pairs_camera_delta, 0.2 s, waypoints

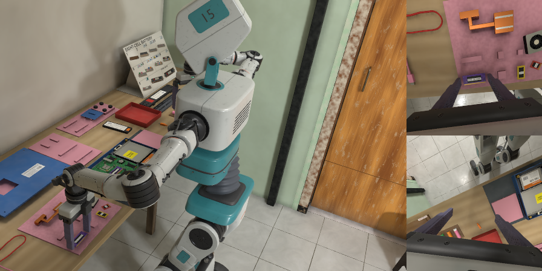R -78 -150 2027, -12 85 51, -84 19 -51, 128. L -419 340 1427, -11 85 51, 36 -44 82, 80. Base. Camera 1094, 12 -85 -51

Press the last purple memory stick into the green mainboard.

R: position x=+0 y=+0 z=+0 | L: position x=+0 y=+0 z=+0 rotation rx=+0.0 ry=+0.0 rz=+0.1 grip=-24 | base forward=+0 left=+0 turn_left=+0.0
